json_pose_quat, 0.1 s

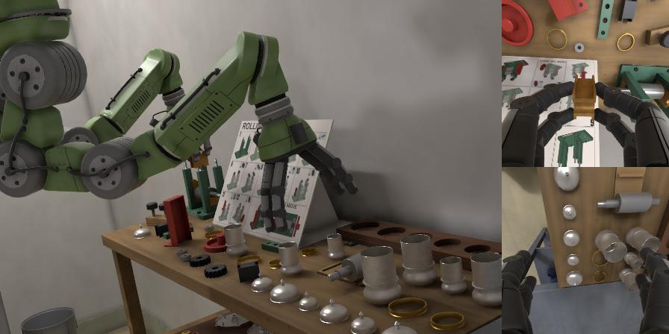R 380 -500 183, 15 -15 -98, 99 1 15, 126, tips 18 -74 147, 18 74 147, -18 74 147, -18 -74 147. L 529 207 209, 21 0 -98, -1 100 -1, 18, tips 19 16 145, 18 -19 146, -18 -18 145, -18 16 145. Base. Camera -195 -1342 430, 49 86 -16, 84 -51 -17
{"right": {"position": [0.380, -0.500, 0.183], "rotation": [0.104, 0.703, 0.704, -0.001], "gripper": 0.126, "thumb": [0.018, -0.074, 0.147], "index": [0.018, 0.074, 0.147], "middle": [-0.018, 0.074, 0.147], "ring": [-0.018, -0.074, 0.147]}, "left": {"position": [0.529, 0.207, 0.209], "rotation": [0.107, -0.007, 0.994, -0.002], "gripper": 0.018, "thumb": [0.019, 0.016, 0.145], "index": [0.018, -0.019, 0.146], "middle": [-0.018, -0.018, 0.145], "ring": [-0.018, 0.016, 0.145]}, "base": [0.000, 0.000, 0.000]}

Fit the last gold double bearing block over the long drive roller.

{"right": {"position": [0.380, -0.499, 0.183]}, "left": {"position": [0.559, 0.250, 0.213], "rotation": [0.113, -0.005, 0.994, -0.001], "gripper": 0.003, "thumb": [0.019, -0.016, 0.126], "index": [0.018, 0.028, 0.114], "middle": [-0.018, 0.027, 0.115], "ring": [-0.018, -0.028, 0.115]}}
